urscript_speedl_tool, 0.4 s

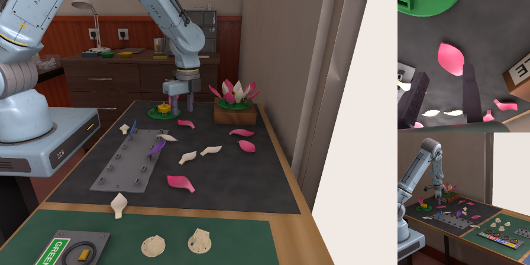R -32 274 734, 0 100 -3, 78 2 63, 45. Camera 324, 0 44 90, 100 0 0

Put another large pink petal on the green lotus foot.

speedl(in_tool([0.019, 0.000, -0.001, -0.06, -0.12, -0.38]), a=5)
rq_move(96)
